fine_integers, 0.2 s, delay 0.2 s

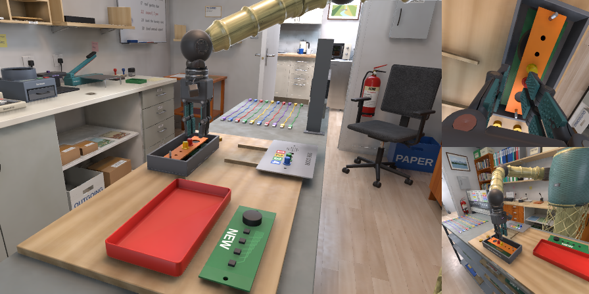R 816 37 108, -1 0 -100, 95 32 -1, 30. Camera 235 671 367, 57 -74 -34, -78 -62 3
81601,3689,10819,-18309,-25435,80,3050

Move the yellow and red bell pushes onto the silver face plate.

84146,5027,10802,-18331,-25464,-42,3050
